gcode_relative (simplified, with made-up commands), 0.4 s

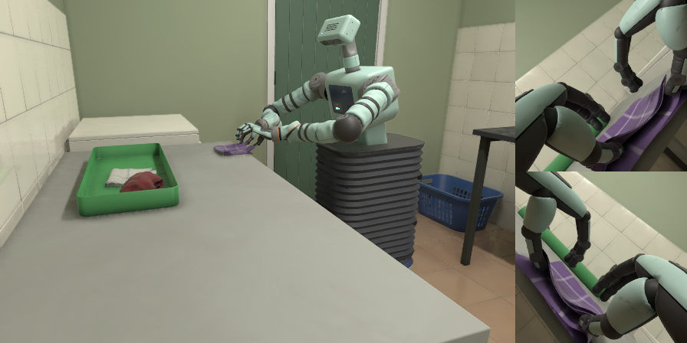R 577 -53 30, 64 30 -71, 64 30 71, 29, tips 12 19 104, 18 60 105, 3 60 105. L 586 24 31, 64 -30 -71, -64 30 -71, 27, tips 12 -19 105, 18 -59 105, 3 -59 106. Base. Camera 1030 1446 346, -32 -91 -28, -94 33 0

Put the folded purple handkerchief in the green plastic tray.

T1 G91 G1 X-32.4 Y-0.6 Z11.1 A1.1 B-2.3 C0.0 S60.4
T1 M100 (thumb) 0.0 -10.4 0.0
T1 M100 (index) 0.0 11.7 0.0
T1 M100 (middle) 0.0 10.9 0.0
T2 G91 G1 X-32.0 Y0.6 Z10.8 A-1.2 B-2.0 C0.0 S59.2
T2 M100 (thumb) 0.0 11.8 0.0
T2 M100 (index) 0.0 -12.1 -0.7
T2 M100 (middle) 0.0 -11.6 0.0
